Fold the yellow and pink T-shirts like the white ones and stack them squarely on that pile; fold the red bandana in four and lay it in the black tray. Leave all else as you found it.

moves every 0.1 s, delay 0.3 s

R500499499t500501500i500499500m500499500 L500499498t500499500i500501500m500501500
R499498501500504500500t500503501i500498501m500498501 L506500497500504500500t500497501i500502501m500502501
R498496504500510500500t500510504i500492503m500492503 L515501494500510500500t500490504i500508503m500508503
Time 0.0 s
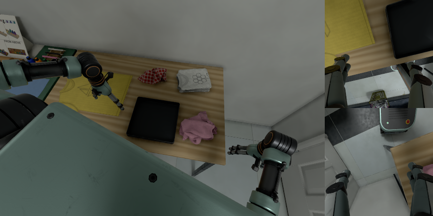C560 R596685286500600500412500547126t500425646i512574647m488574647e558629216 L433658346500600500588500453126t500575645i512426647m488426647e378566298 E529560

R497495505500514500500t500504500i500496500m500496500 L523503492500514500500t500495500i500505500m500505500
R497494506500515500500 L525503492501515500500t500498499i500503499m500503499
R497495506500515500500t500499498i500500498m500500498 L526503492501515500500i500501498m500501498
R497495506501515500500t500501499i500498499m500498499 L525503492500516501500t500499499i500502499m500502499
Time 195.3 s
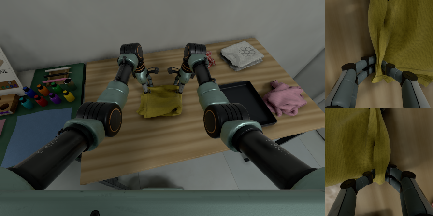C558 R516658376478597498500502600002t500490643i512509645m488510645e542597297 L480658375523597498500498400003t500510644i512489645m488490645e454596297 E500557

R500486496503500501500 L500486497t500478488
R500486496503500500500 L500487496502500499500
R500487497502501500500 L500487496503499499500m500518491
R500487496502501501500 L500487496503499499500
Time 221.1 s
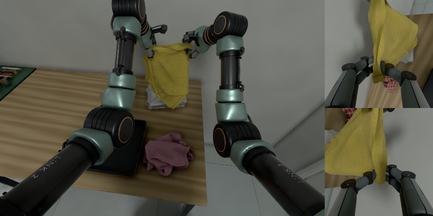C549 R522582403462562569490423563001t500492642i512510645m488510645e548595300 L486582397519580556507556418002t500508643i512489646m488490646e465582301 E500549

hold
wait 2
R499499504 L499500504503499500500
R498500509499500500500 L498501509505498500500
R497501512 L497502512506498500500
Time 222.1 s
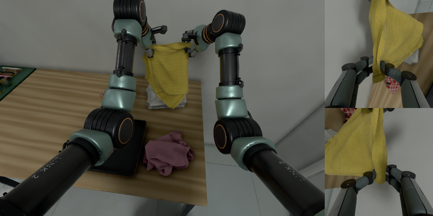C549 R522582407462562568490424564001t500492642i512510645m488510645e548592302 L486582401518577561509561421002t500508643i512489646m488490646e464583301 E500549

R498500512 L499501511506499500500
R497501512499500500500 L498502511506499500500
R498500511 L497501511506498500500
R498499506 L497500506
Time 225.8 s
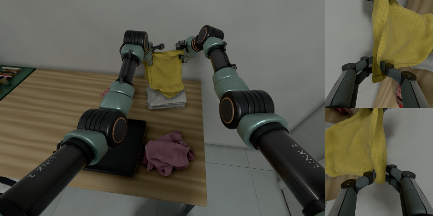C549 R518603427462565566489426566001t500492642i512510645m488510645e549574309 L483602421514566574512573433002t500508643i512489646m488490646e460585301 E500549

hold
hold
R501499496
hold
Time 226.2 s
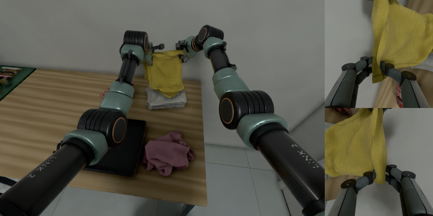C549 R518602427462565566489426566001t500492642i512510645m488510645e548574309 L483603421514566574512573433002t500508643i512489646m488490646e460585302 E500549

R500499497
hold
hold
hold
hold
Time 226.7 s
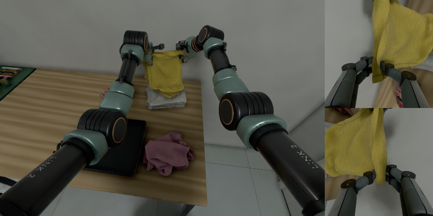C549 R518603427462565566489426566001t500492642i512510645m488510645e548575309 L483602421514566574511573433002t500508643i512489646m488490646e460585302 E500549

hold
R501491494 L501491494498500499500
R502483490501498500500 L501483491495501499500
R502479487502498501500 L501477489494501499500
R502480486502498501500 L501479488495501499500
R501481486 L502479488495501499500
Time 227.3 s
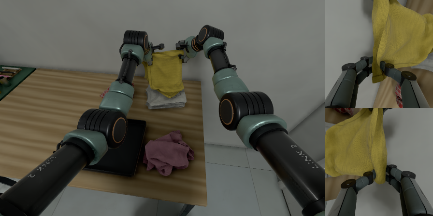C549 R518601426462565566489426566001t500492642i512510645m488510645e548575308 L483602420514567573512572432002t500508643i512489646m488490646e460584302 E500549

R502481487501499500500 L501481488495502499500
R501481487 L501481487495502499500
R502482486501499500500 L501482486495501499500
R501482486502500500500 L502482486495501500500
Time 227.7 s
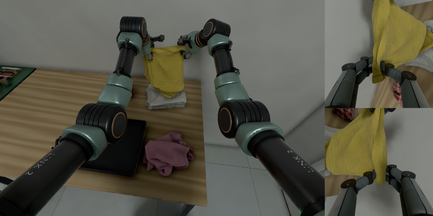C549 R519594422460563567488424564001t500492642i512510645m488510645e549582307 L483593416516572567512566426002t500508643i512489646m488490646e460580303 E500549

R502483485 L502482485495502500500
R502483485501500500500 L502482485496502500500
R502483484 L502483484496501499500
R502484483501500500500 L502484484497501499500
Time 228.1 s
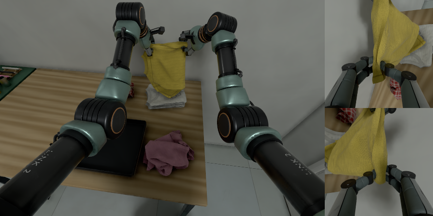C549 R520586417460561568488423563001t500492642i512510645m488510645e549585305 L484586411518577562511561421002t500508643i512489646m488490646e460577304 E500549

R502485482 L502484483497502500500
R502484482 L502485482497502500500
R502485482500501500500 L502484482497501500500
R502486483 L502486482497501500500
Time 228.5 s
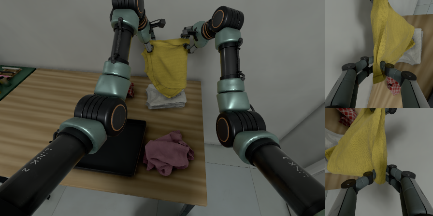C549 R521581411460561568488422562001t500492642i512510645m488510645e549588304 L485581406520579557509557418002t500508643i512489646m488490646e461575305 E500549

R502487483501501500500 L502486483497501500500
R503487483 L502487483498501500500
R503487482 L502486482498501500500
R503487482 L502488482
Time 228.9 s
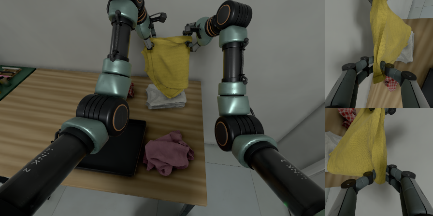C549 R522574404460560569489422561001t500492642i512510645m488510645e548591302 L486574398521582553507553416002t500508643i512489646m488490646e462575305 E500549

R502487482500501499500 L502487482498501500500
R502489483 L502490483
R501490485500500500500 L502491484
R502494487 L502495487
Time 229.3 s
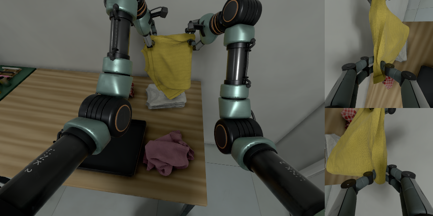C549 R524569397461559570490421561001t500492642i512510645m488510645e548593301 L488569391522583551506551414002t500508643i512489646m488490646e464574304 E500549

R502498490 L501497490
R501499494 L500499494
hold
hold
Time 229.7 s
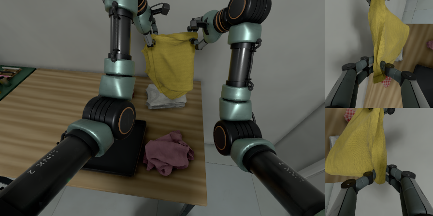C549 R525566391461559571490421561001t500492642i512510645m488510645e548594301 L489565385523584550506550414002t500508643i512489646m488490646e466575303 E500549

R499499499
hold
hold
hold
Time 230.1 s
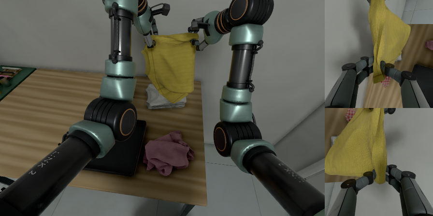C549 R525566390461559571490421561001t500492642i512510645m488510645e548594300 L489566384522584550506550413002t500508643i512489646m488490646e467576303 E500549

R499499500
hold
hold
hold
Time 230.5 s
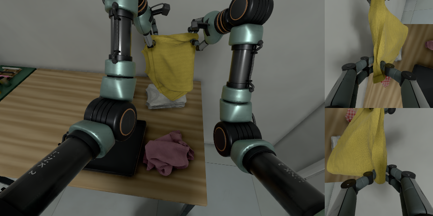C549 R525566390461559571490421561001t500492642i512510645m488510645e548594300 L489566384522584550506550413002t500508643i512489646m488490646e467576303 E500549

hold
hold
hold
hold
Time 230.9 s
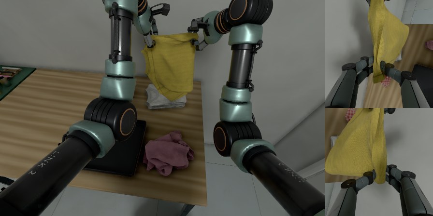C549 R525566390461559570490421561001t500492642i512510645m488510645e548594300 L489566384522584550506550413002t500508643i512489646m488490646e467576303 E500549

R500504496 L500504497499500500500
R500509495 L500509495498501499500
R500511497 L500512496
R500510500 L499511500
R499510504 L499510504501500499500
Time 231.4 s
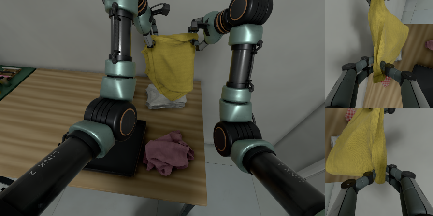C549 R525566390461560570490421561001t500492642i512510645m488510645e548595300 L489566384522584549506549413002t500508643i512489646m488490646e467576303 E500549

R498511507 L498510506
R498511509 L498511508502499500500
R498510511499500500500 L497511511503498501500
R498510512 L498510512503498501500
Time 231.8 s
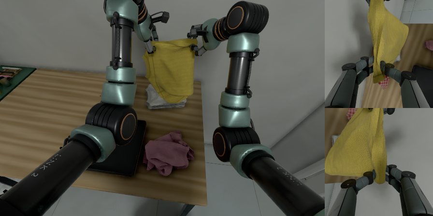C549 R525571390461559571490421561001t500492642i512510645m488510645e548598298 L489571384524584548506549413002t500508643i512489646m488490646e467579302 E500549

R498509512 L497509512503498501500
R497509512 L497509512504499500500
R497507512 L497509512504499500500
R497506512500500500500 L497507511503498500500
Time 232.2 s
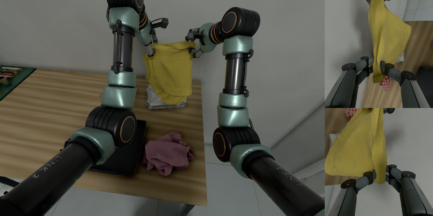C549 R524576395461560570490422562001t500492642i512510645m488510645e548598298 L488576389522583551507551414002t500508643i512489646m488490646e466581301 E500549

R498505511 L498506510503498500500
R498506511499500500500 L498505510504499500500
R498505510 L498505510504499500500
R498504511 L498505511504498500500
